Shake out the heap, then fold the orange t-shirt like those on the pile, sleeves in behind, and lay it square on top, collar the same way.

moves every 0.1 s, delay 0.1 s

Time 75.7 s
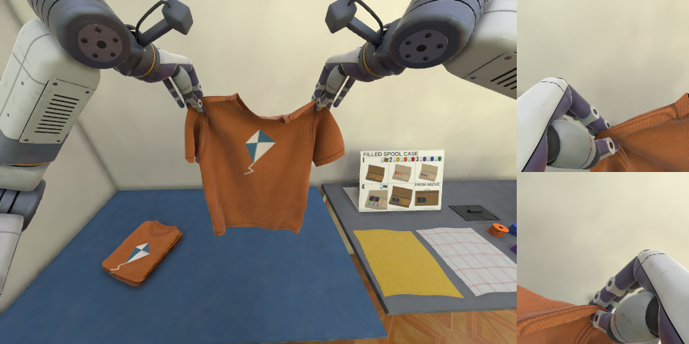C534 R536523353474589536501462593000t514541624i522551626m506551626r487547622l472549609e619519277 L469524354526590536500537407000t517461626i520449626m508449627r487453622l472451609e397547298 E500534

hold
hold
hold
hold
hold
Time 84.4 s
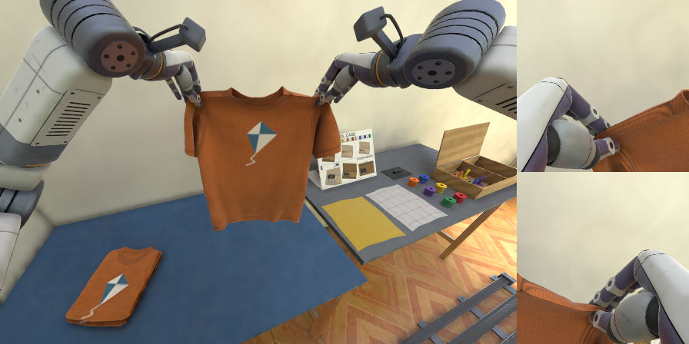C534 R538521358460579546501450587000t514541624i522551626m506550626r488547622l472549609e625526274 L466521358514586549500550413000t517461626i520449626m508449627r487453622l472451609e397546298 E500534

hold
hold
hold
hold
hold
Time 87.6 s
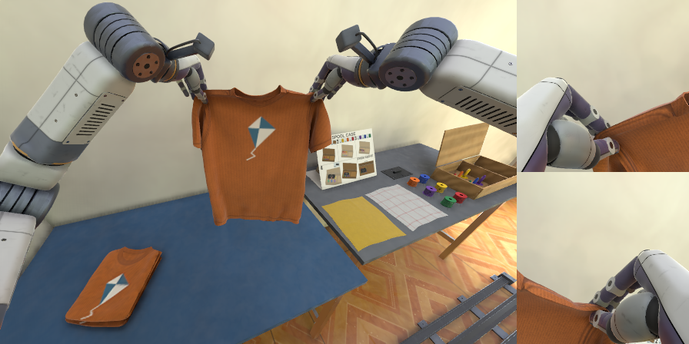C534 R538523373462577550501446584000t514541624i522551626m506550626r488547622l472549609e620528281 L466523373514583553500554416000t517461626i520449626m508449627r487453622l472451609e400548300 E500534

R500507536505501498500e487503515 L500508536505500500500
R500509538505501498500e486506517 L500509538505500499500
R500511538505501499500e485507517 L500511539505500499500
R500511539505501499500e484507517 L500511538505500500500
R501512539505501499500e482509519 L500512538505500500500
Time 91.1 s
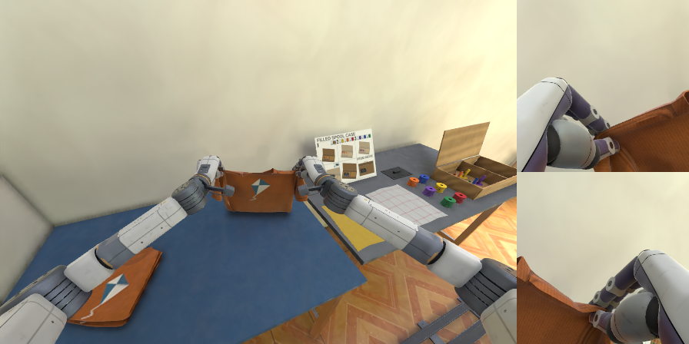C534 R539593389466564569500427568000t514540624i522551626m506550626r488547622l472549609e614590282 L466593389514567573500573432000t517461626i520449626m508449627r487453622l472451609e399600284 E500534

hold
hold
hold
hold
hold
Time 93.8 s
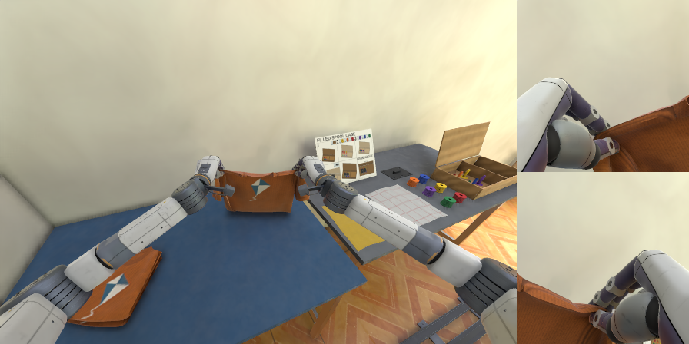C534 R538593389466564569500427568000t514540624i522551626m506550626r488547622l472549609e614590282 L467593389514567573500573432000t517461626i520449626m508449627r487453622l472451609e399600284 E500534

R501514485e505507490 L500514485
R501520479 L500520479499500500500
R500519478 L500519478
R499522477499500500500 L499521477
R500523477 L499523476
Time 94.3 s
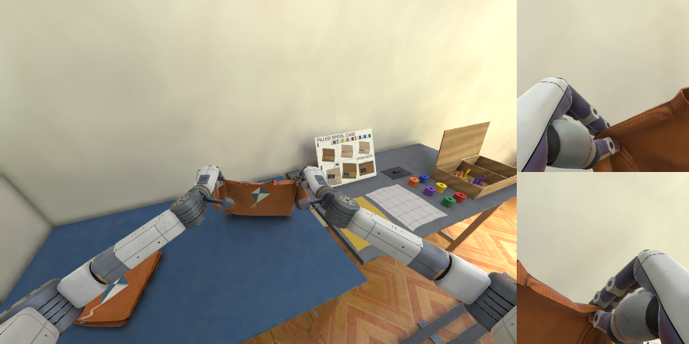C534 R539601381466564569500427568000t514540624i522551626m506550626r488547622l472549609e616594277 L467601382514568572500573431000t517461626i520449626m508449627r487453622l472451609e397604279 E500534

R500525474 L499525474
R500526472e506513478 L500526472499500500500e493511478
R500527469 L500527470e492510476
R501529468499500500500 L500529468e493511474
R500531467 L500531466e494512471
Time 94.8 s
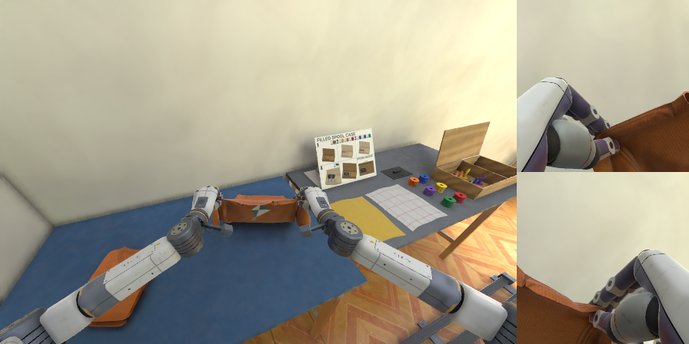C534 R539613368466565568500427569000t514540624i522551626m506550626r488547622l472549609e619601266 L466613368514568571500572431000t517461626i520449626m508449627r487453622l472451609e394610267 E500534

R500531466 L500531465
R500532464 L500532464
R501532464 L500532464
R500532463e501511469 L500532464
R500532464e501509471 L500532464
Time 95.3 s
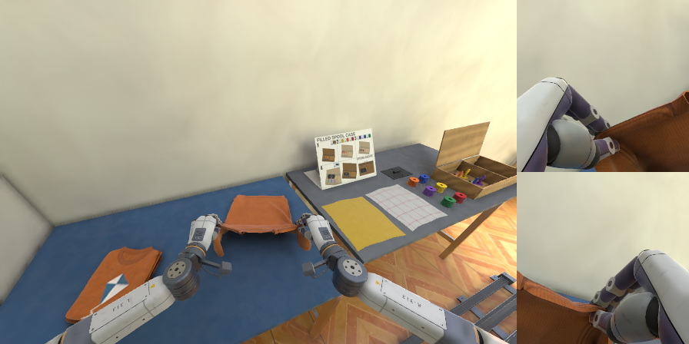C534 R539629350466565568500428569000t514540624i522551626m506550626r488547622l472549609e621608251 L466629351514568571500572431000t517461626i520449626m508449627r487453622l472451609e391616252 E500534

R499530465 L500530465
R499529467 L500529466e497503474
R499527468 L500527468
R500527470 L500527470
R500524472 L500525472
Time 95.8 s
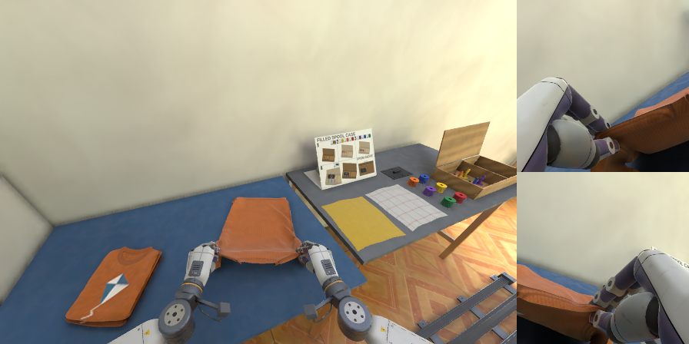C534 R539643334466565568500428569000t514540624i522551626m506550626r488547622l472549609e621612237 L466643334514568572500572431000t517461626i520449626m508449627r487453622l472451609e390618237 E500534

R501523474e500501484 L501523474
R500521475 L501521475
R500520477 L500519477
R500518478 L500518478
R500516480 L500516481
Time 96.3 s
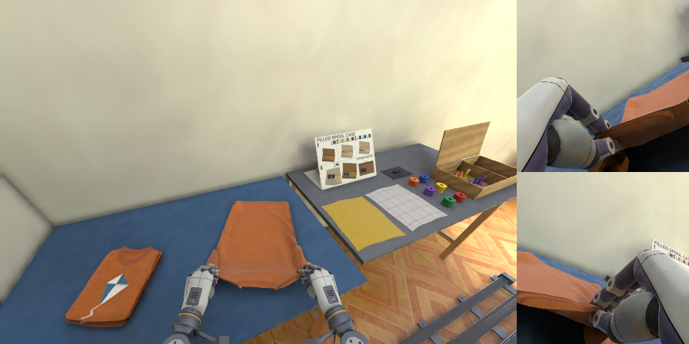C534 R539654321466565568500428569000t514540624i522551626m506550626r488547622l472549609e620613229 L466654321514568571500572431000t517461626i520449626m508449627r487453622l472451609e390619227 E500534

R500511487 L500511487
hold
hold
hold
hold
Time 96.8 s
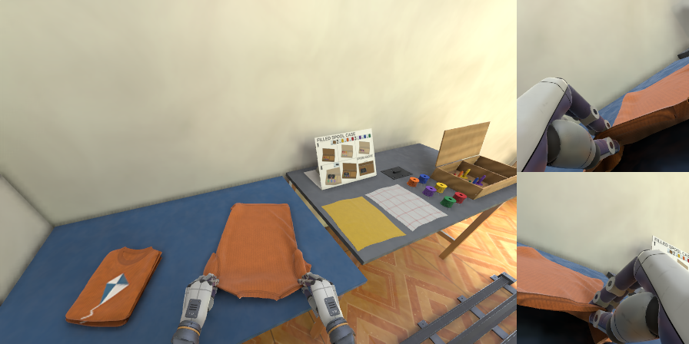C534 R539657317466565568500428569000t514540624i522551626m506550626r488547622l472549609e620613226 L466657317514569571500572431000t517461626i520449626m508449627r487453622l472451609e391619224 E500534

hold
E500501
E500516
E500543
E500571
E500585
E500577
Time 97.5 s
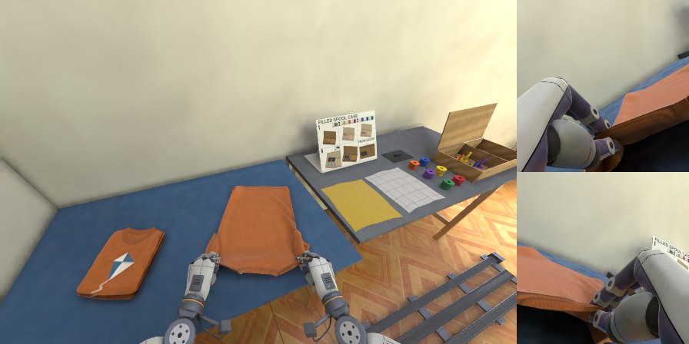C542 R539654318466565568500428569000t514540624i522551626m506550626r488547622l472549609e620610227 L466654319514569571500572431000t517461626i520449626m508449627r487453622l472451609e391616226 E500542

hold
hold
hold
hold
hold
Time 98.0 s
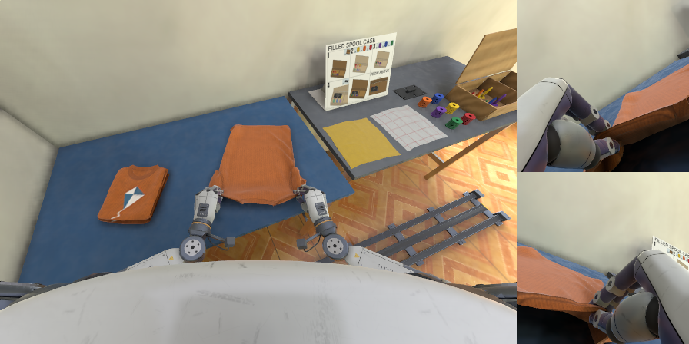C557 R539648323466565568500428569000t514540624i522551626m506550626r488547622l472549609e620604232 L466648323514569571500572431000t517461626i520449626m508449627r487453622l472451609e391610230 E500557

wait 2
R500504498500502499500 L500504498
R499508496500504497500 L500509496500499501500e501501501
R499513494500505495500 L500513494
R499514493500506494500 L500514494500498501500
R499514493500505495500 L500514494
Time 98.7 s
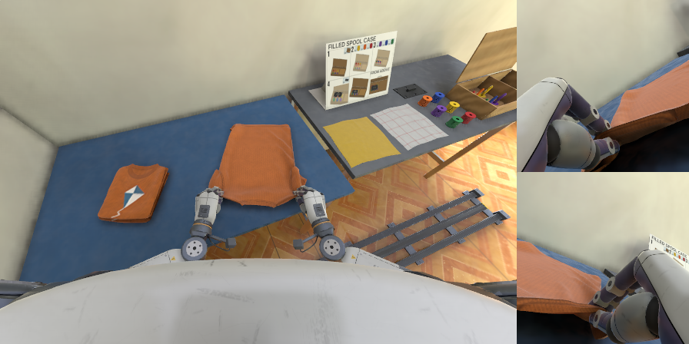C557 R538651322471566569500428569000t514540624i522551626m506550626r488547622l472549609e618606231 L466651322513569572500572431000t517461626i520449626m508449627r487453622l472451609e391610230 E500557

R499512494500504496500 L501512495500499502500
R500507497500503497500 L500507497
hold
hold
hold
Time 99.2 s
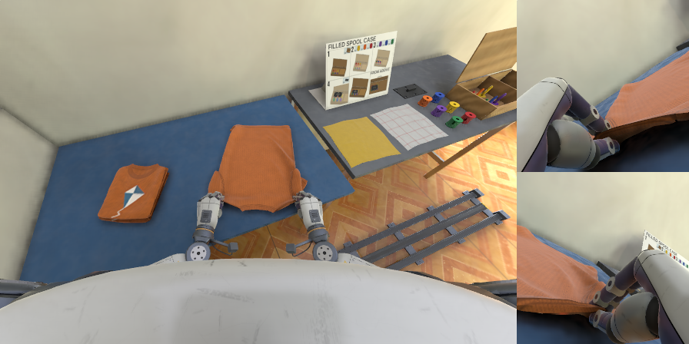C557 R539656320480568570500428570000t514541624i522551626m506550626r487547622l472549609e614609228 L466656320511569572500572431000t517461626i520449626m508449627r487453622l472451609e393612229 E500557

hold
R500500500t505530485i497482491m499491495r500502500l500501500 Lt502467484i499517493m497512494r500499500l500499500
Rt503515493i499495498m498499498r500507500l499506500 Lt500481492i500506498m496502496r499493500l500495500
Rt501497499i499508500m498511500r500514500l499512501 Lt498501497i500493499m496492498r500488501l499487500
Rt501488500i499513500m499513499r500515500l500514500 Lt498510499i499487500m497487499r500487500l500484501
Rt501486501i499515500m500513500r500511500 Lt499513500i499492498m498487499l500490500
Ri499510499m500507500r500507500l501506499 Li500490500r500493499l501493499
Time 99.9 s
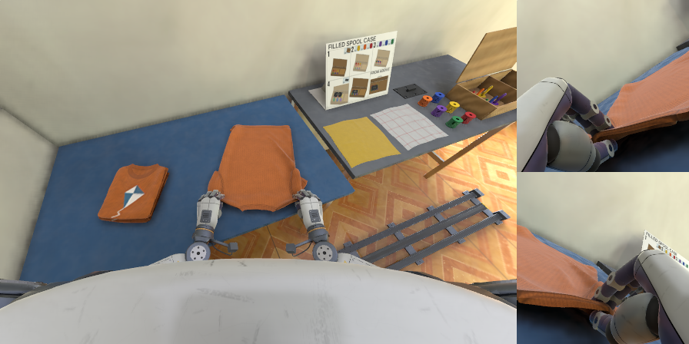C557 R539656320480568570500428570004t515538623i521557626m504559625r487559622l471560610e614609228 L466656320511569572500572431004t515462623i521444626m505443625r487442622l471439610e393612229 E500557

Rt500496500i500503499m500502500r500503500l501504500 Lt500504500i500496500m499497500l501497499
Lr500497500
Rt500501500i500499500 Lt500499500
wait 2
R505500501 L495500501
R510500502500501499500 L490500502500499500500
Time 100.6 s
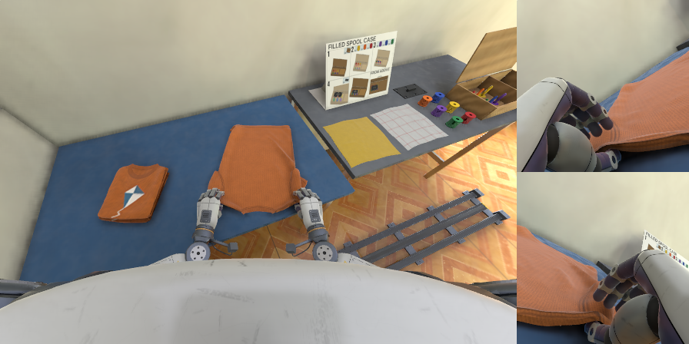C557 R539656320480568570500428570021t515529624i521565625m504565625r487565622l473567609e614609228 L466656320511569572500572431021t515471624i521435625m504435626r487435622l473433609e393612229 E500557

R515500503500502498500 L485500503
R517499503500502498500 L483499503500499501500
R519499504500503498500 L480499504500499502500
R521498505500503497500 L479499505499498502500
R522498507e512489504 L477499507
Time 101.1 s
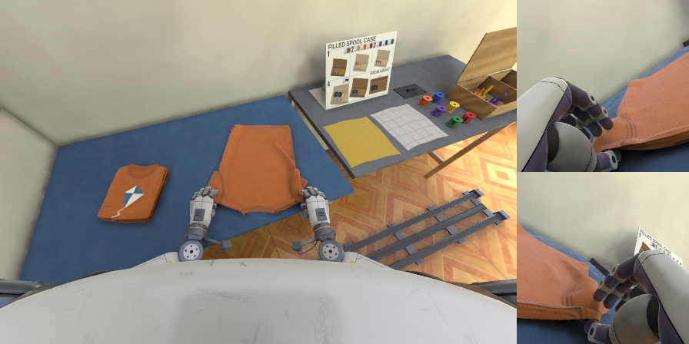C557 R546655321483569571500428570021t515529624i521565625m504565625r487565622l473567609e617606228 L459655321509569572500572431021t515471624i521435625m504435626r487435622l473433609e389608229 E500557

R523498508e514487506 L477498508
R523497509e513486506 L477497508
R522496508 L478496508
R520495508 L480495508
R518496507 L483496508
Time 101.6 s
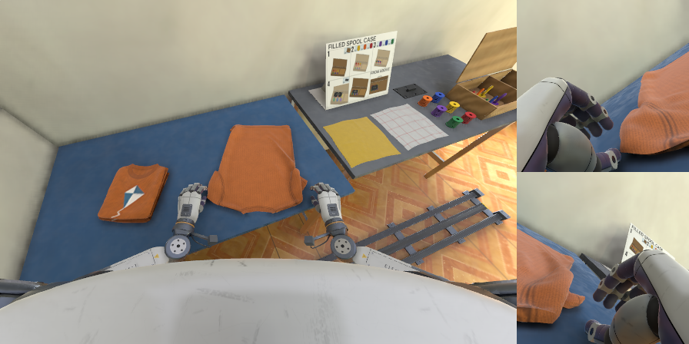C557 R557654325486569571500428570021t515529624i521565625m504565625r487565622l473567609e623600230 L448654325507570571500572430021t515471624i521435625m504435626r487435622l473433609e383602230 E500557

R515496507 L486496507
R512497506 L488497506
R507498504 L493498504
L497499502
hold
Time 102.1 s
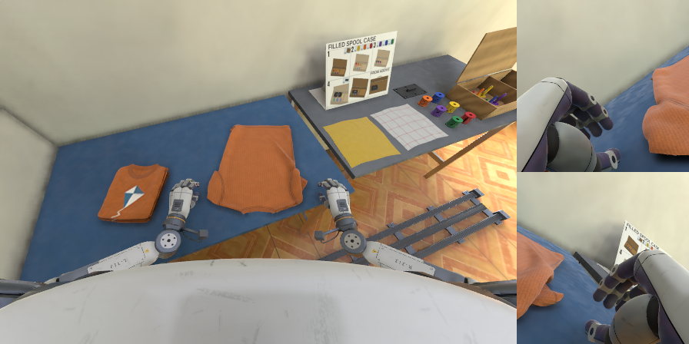C557 R564652328486569571500428570021t515529624i521565625m504565625r487565622l473567609e626596231 L441652328507570571500572430021t515471624i521435625m504435626r487435622l473433609e380598231 E500557

hold
R500490502498500499500t500493500i500506500m500507500r500507500l500507500 L500489502497499500500t500506500i500494500m500495500r500494500l500494500
R500479504495499498500t500484500i500515500m500514500r500510500l501513500 L500477503494499500500t500518500i500482500m500486500r500486500l500483500
R501472505494498498500m500514500r500510500l500513500 L501468505492499500500m500486500l500485500e486482509
R501472505493498498500r500510500l500510500 L502468505492499500500m500487500r500488500e488483512
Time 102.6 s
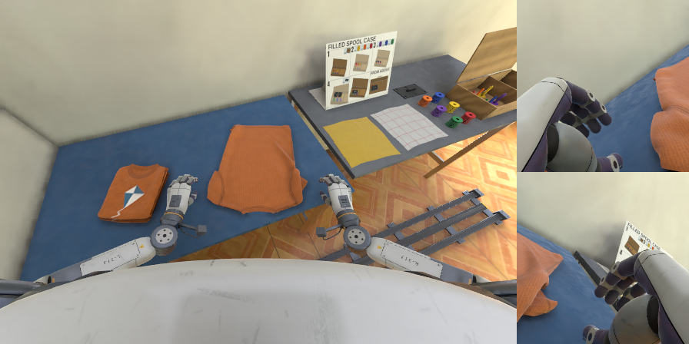C557 R564647329486572568498431572040t515519624i521575625m504574625r487573622l473576610e628594232 L441647329507573568501568427041t515481625i521424626m504426626r487426622l472422610e378596232 E500557

R502472507493498497500m500504500 L504469507491498500500r500493500l500496500e490486514
R502473509493497497500t500499500 L505473508490498501500
R503478510492497497500 L506480509490498501500l500498500
R503482512492497498500 L507485510491498500500
R504486515492497498500 L509488512491498500500
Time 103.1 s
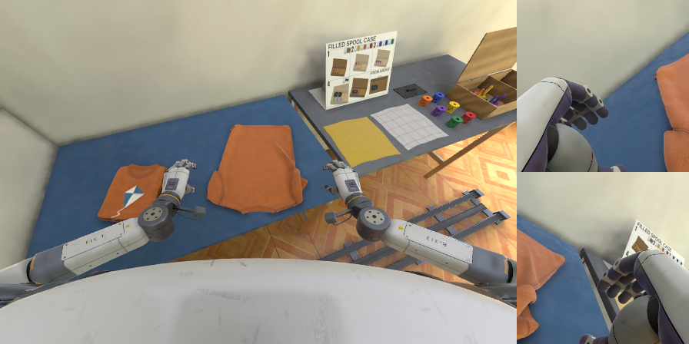C557 R565635332487580558492441580052t515513624i521580625m504580625r487580622l473583610e635583237 L443634332504583556503556417057t515489624i521417625m504417626r487417622l472415609e374590239 E500557

R505488518492498498500 L512489514491499500500
R507489522492498497500 L517489516491499500500
R509489525492498497500 L522489518491498500500
R511489529491497497500 L527490520490498500500
R512490532491497497500 L531490523490498500500e530520542
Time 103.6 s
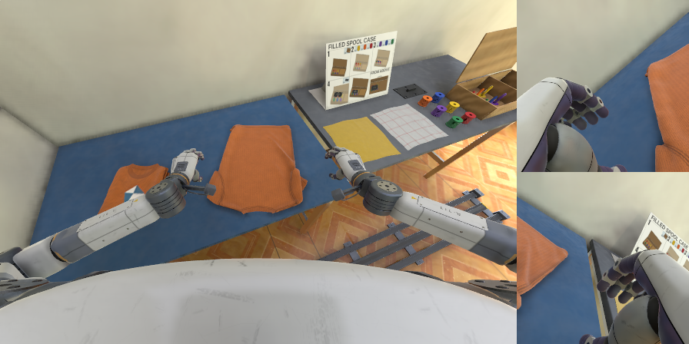C557 R568630342489588546486453587052t515513624i521580625m504580625r487581622l473583610e637576245 L451629339503590542505542410057t515489624i521417625m504417626r487417622l472414609e379595250 E500557

R513490536491497497500 L535490525490499500500
R513492538491497497500 L538491527490499501500
R514492541491497498500 L541493528490499501500
R516493543491497498500 L544494529490498500500
R517494543492498498500 L545495529491498500500e552504545
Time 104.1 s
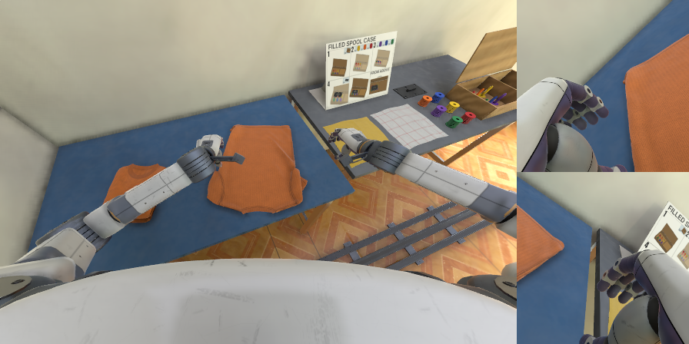C557 R575626360491595531480468592052t515513624i521580625m504580625r487581622l473583610e636572258 L469625351501597526507526404057t515489624i521417625m504417626r487417622l472414609e397605272 E500557

R516495543492498497500 L546495529491498500500e552499543
R515496542493498497500 L545496529492498500500e551495539
R515496542493497498500 L544497528493498500500
R516497540494498498500e483494534 L543498527494499500500
R515498539495498498500 L542498525494499500500
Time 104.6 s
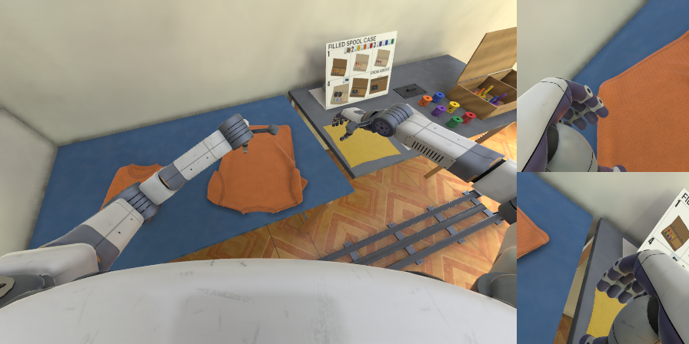C557 R583623380494598518475481595052t515513624i521580625m504580625r487581622l473583610e630570274 L491623365500599512510512401057t515489624i521417625m504417626r487417622l472414609e423604292 E500557

R514499536495498498500 L540498524494499500500
R513499535495498498500 L537498523495499500500
R513499534496499498500 L536499523495499500500
R512500531496499498500 L533500520496499500500
R508500519 L522500512
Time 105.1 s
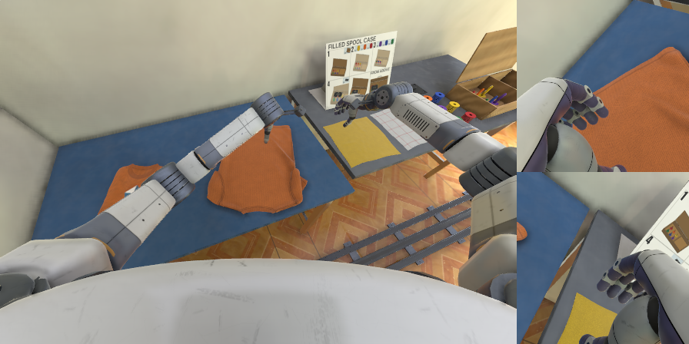C557 R589623398496599510472490595052t515513624i521580625m504580625r487581622l473583610e619568290 L510623376500600501512501401057t515489624i521417625m504417626r487417622l472414609e445597302 E500557

R503499508 L509499505499500500500
L500499500
hold
hold
R501501501
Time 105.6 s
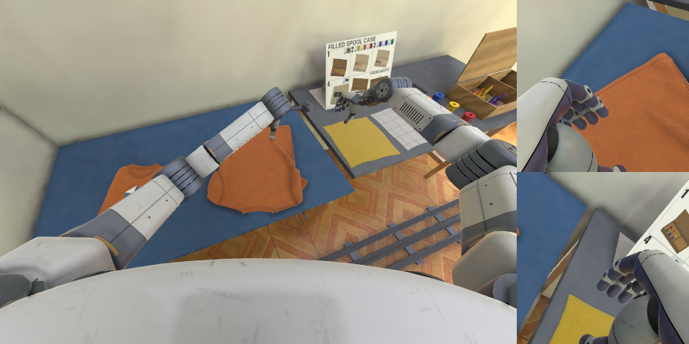C557 R591623401497600508471491595052t515513624i521580625m504580625r487581622l473583610e614568295 L514623378500600500512500401057t515489624i521417625m504417626r487417622l472414609e452594305 E500557

L500501501
L500501501
hold
hold
hold
hold
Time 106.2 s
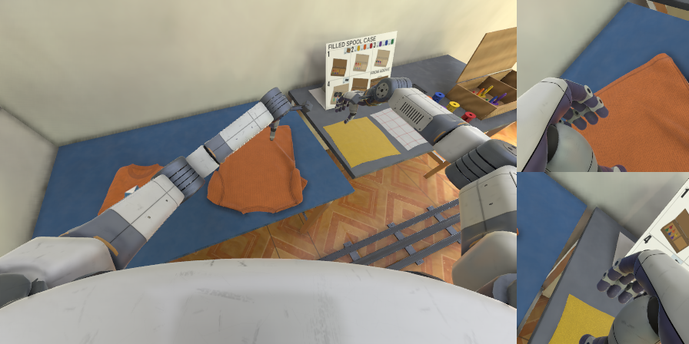C557 R591623401497600508471491595052t515513624i521580625m504580625r487581622l473583610e614568295 L514623378500600500512500401057t515489624i521417625m504417626r487417622l472414609e452594304 E500557

B501498505
B503493513
B504488523
B506482532
B508477542
B509472550
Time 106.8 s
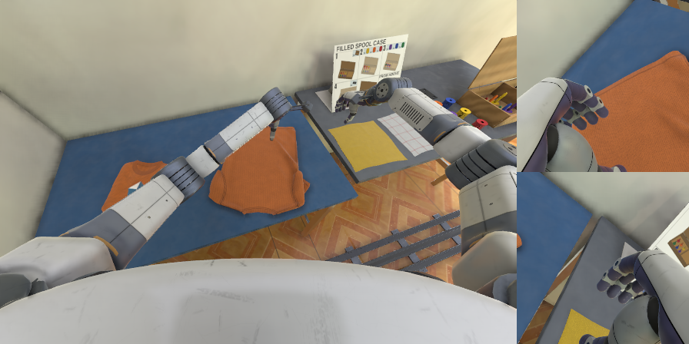C557 R591623401497600508471491595052t515513624i521580625m504580625r487581622l473583610e614568295 L514623378500600500512500401057t515489624i521417625m504417626r487417622l472414609e452594304 E500557

B509467558
B509462565
B508457572
B506452577
B504449581
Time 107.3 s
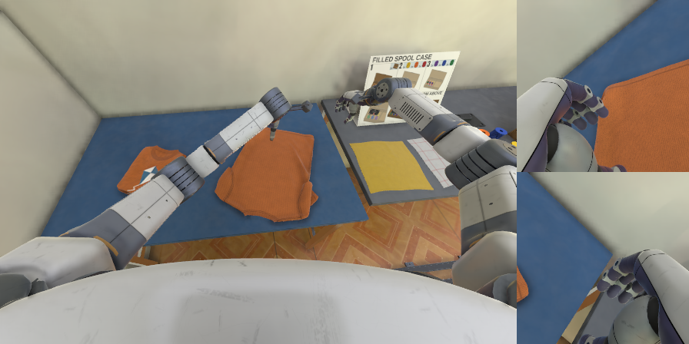C557 R591623401497600508471491595052t515513624i521580625m504580625r487581622l473583610e614568295 L514623378500600500512500401057t515489624i521417625m504417626r487417622l472414609e452594304 E500557

B502447584
B499446585
B495444587
L500500500 B491445587
B488446586
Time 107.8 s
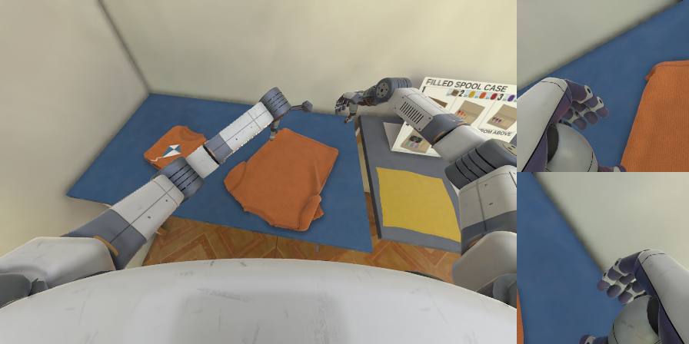C557 R591623401497600508471492595052t515513624i521580625m504580625r487581622l473583610e614568294 L514623378500600500512500401057t515489624i521417625m504417626r487417622l472414609e452594304 E500557

B486450582
B484453579
B483458574
B482462569
B482468562
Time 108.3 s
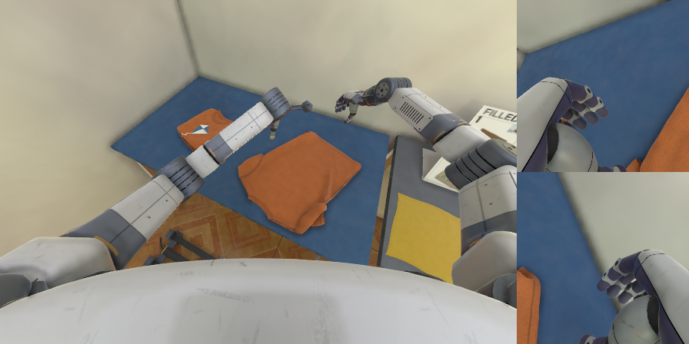C557 R591623401497600508471491595052t515513624i521580625m504580625r487581622l473583610e614568294 L514623378500600500512500401057t515489624i521417625m504417626r487417622l472414609e452594304 E500557

B483473554
B485478546
B487483537
B490488528
B494492519
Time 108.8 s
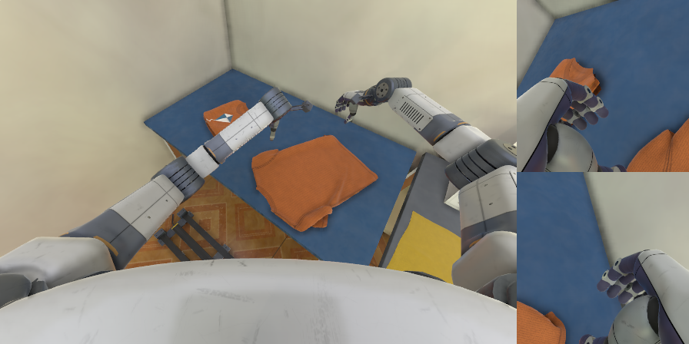C557 R591623401497600508471491595052t515513624i521580625m504580625r487581622l473583610e614568295 L514623378500600500512500401057t515489624i521417625m504417626r487417622l472414609e452594304 E500557

B497496509
hold
hold
hold
hold
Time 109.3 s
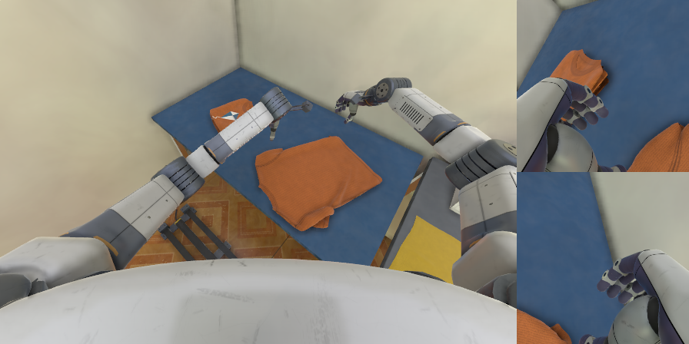C557 R591623401497600508471491595052t515513624i521580625m504580625r487581622l473583610e614568294 L514623378500600500512500401057t515489624i521417625m504417626r487417622l472414609e452594304 E500557

R500502500 L500501500
R500507500e500507500 L500507500e500507500
R500516500e500516500 L500516500e500516500
R500524500e500523500 L500525500e500524500
R500526501e500525500 L500526501e500525500
R500523501e500524500 L500523500e500524500
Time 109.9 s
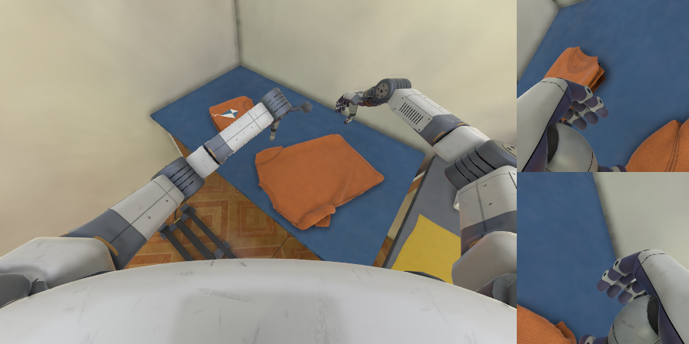C557 R591624401497600508471491595052t515513624i521580625m504580625r487581622l473583610e614569295 L514624378500600500512500401057t515489624i521417625m504417626r487417622l472414609e452594304 E500557

R500515500e501518500 L500515500e500518501
R500507499 L500507499
L500501500
hold
hold
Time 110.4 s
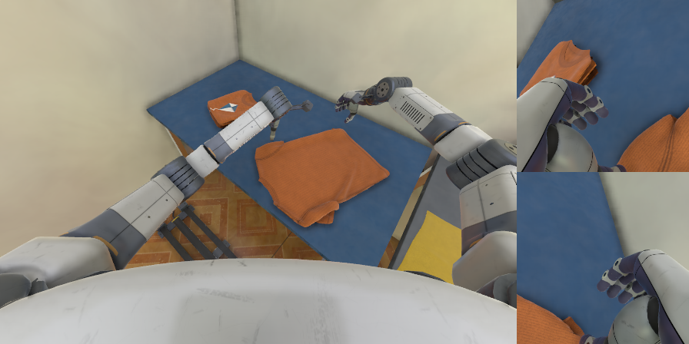C557 R591623401497600508471491595052t515513624i521580625m504580625r487581622l473583610e614568294 L514623378500600500512500401057t515489624i521417625m504417626r487417622l472414609e452594304 E500557

hold
R501503502t500503500i500498500m500498500r500497500 L500503500t500497500i500502500m500503500r500502500l500502500
R502507503499501500500t500506500i500495500m500495500r500495500l500492500 L499507500500499500500t500495500i500505500m500505500r500505500l500505500
R503511504498501499500r500495500 L498511500500498500500t500495500m500505500
R503514505497501499500t500505500i500495500m500495500r500495500l500498499 L498514500500498500500t500495500i500505500m500505500r500505500l500505500
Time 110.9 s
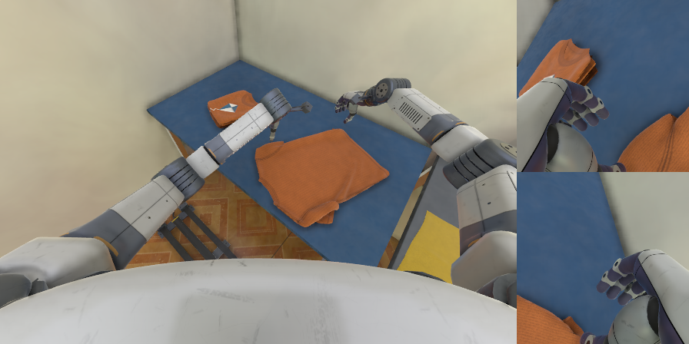C557 R592624402497600508472492596046t515517624i521577625m504577625r487577622l473579610e614569295 L514624379500600500513500401051t515486624i521420625m504420626r487420622l472418609e452594304 E500557

R503518506497502499500t500499500i500500501m500501500l500498499 L498518500500497500500i500502500m500502500
R504521506497503499500t500508499i500496500m500498500 L498521500500497500500t501488498i500506499m500504499
R503525506496503499500t500502500i500498500m500498500 L498525500500496500500t500497500i500502500m500502500e499503497
R503526505496502499500t500509499i500495499 L499526500500496500500t500501500i500500501m500501500e497500500
R501526503497502499500t500498500i500499500 L498525501i500498500m500499500e497500500
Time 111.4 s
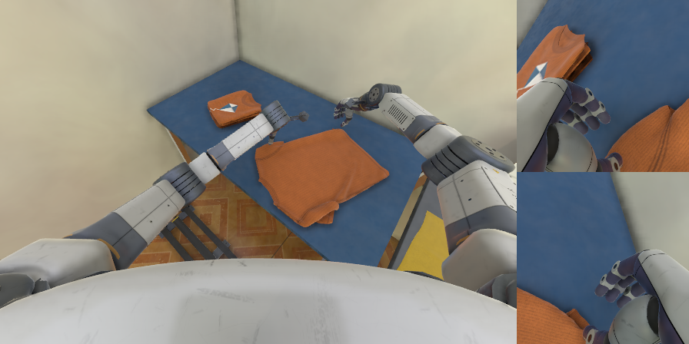C557 R593634405499600502475498597036t515523624i521573625m504574625r487573622l473575609e606572300 L513635378500600500518500402037t515478624i521426625m504425625r487424622l472422609e452597302 E500557

R501524501i500501500 L499524500i500499500
R500520500i500501500 L500520499
R500517500i500501500 L501517499t500501500
R500513500 L500512500
R500510500 L500510500
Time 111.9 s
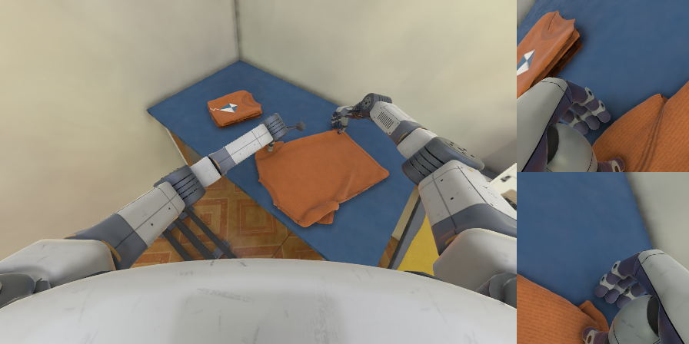C557 R593645405500600500477500597037t515521624i521572625m504573625r487573622l473575609e599576303 L513645378500600500520500402043t515482624i521424625m504424625r487424622l472422609e452598301 E500557

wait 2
Rt500500501
hold
Lt500501501
Rt500505500i500496500m500496500r500494500l500494500 Lt500496500i500505500m500505500r500505500l500505500
hold
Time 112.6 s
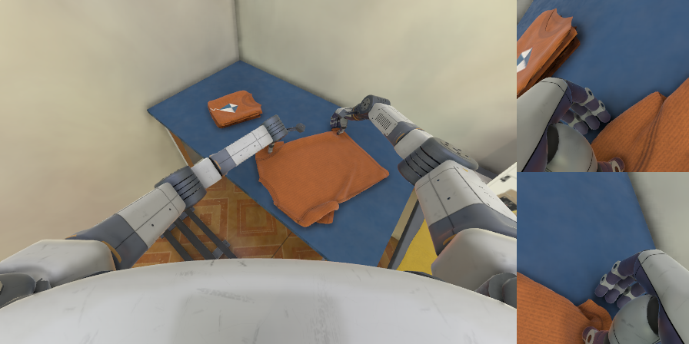C557 R594646405500600500477500597036t515522624i521572625m504573625r487573622l473575609e598576304 L513646379500600500520499402043t515482624i521424625m504424625r487424622l472422609e453599301 E500557

Rt500505500i500496500m500496500r500494500l500494500 Lt500495500i500505500m500505500r500505500
R500504501t500505500i500496500m500496500r500494500l500495500 Li500505500m500505500r500506500l500505500
Rt500505500i500496500m500496500r500494500l500495500 Lt500496500i500505500m500505500l500505500
Rt500505500i500496500m500496500r500494500l500496500 Lt500495500i500505500m500505500r500506500l500505500
Rt500506499i500496500m500496500r500494500l500495500 Lt500495500i500505500m500505500r500506500l500505500
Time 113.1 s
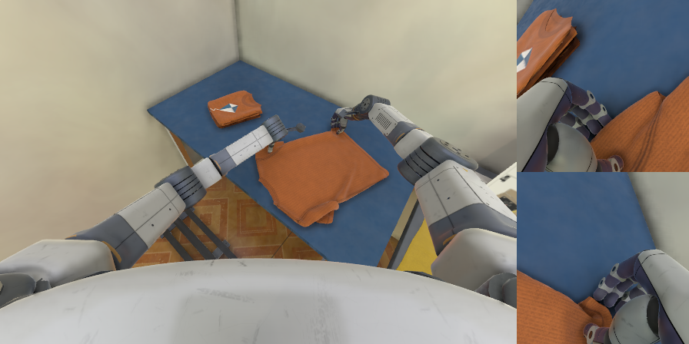C557 R594646405500600500477500597026t515526625i521566625m504567625r487564622l472567609e598576304 L513646379500600499520499402032t515479624i521432625m504432625r487432622l472429609e453599301 E500557

Rt500506499i500496500m500496500r500494500l500496500 Lt500495500i500505500m500505500r500506500l500505500
Rt500506500i500496500m500496500r500494500l500496500 Lt500494500i500505500m500505500r500506500l500505500
Ri500495500m500496500r500494499l500496500 Lt501494500i500506500m500505500r500506500l500506500
Rt500504500i500495500m500496500r500494499l500496500 Lt501493500i500506500m500505500r500506500l500506500
Rt500506500i500495500m500496500r500494500l500496500 Lt501493500i500506500m500505500r500506500l500506500
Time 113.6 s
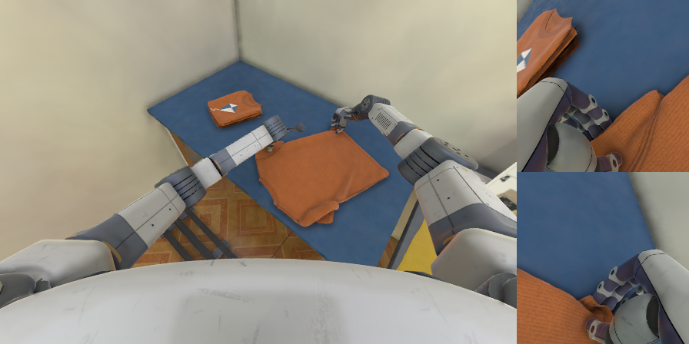C557 R594646405500600500477500597014t515531625i521560625m504561625r487555622l472560609e598576304 L513646379500600499520499402020t514475625i521440626m504439625r487441622l472437609e453599301 E500557

Rt500507499i500495500m500495500r500495500l500496500 Lt500492500i500506500m500505500r500506500l501506500
Rt500507499i500495500m500495500r500496500l500496500 Lt500492500i500506500m500505500r500506500l501506500
Rt500507499i500495500m500495500l500495500 L499505502t501491499i500507499m500505500r500506500l500506500
Ri500494500m500495500l500495500 Lt501496499i500507498m500505500r500505499l500506500
Rt500504500i500494499m500495500l500495500 Lm500506500
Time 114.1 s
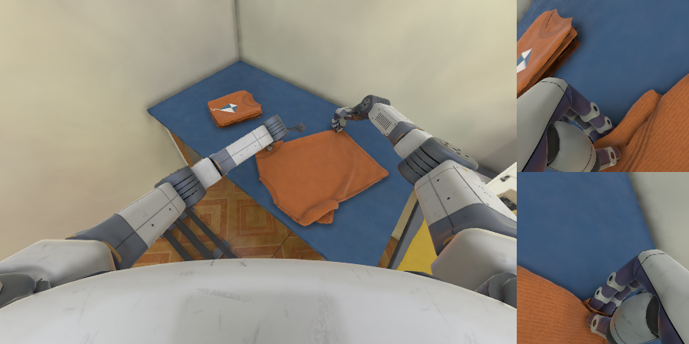C557 R593646405500600500477500597002t515537625i521554626m504554625r487548622l472554609e598576304 L513645379500600500520500402006t514468626i521448626m504447626r487450622l472447610e453599301 E500557

Rt500501500i500494499m500495500 L499505501t501494499i500501500m500501500
Rt501504499i500496499m500499499 Lt502482495i499506498m501502498
Rt502517494i499490496m500496497 Lt503470489i498513494m501505496
Rt503529488i498484493m500493496 Lt505464483i497518491m501508495
Rt505536483i497480491m501491496
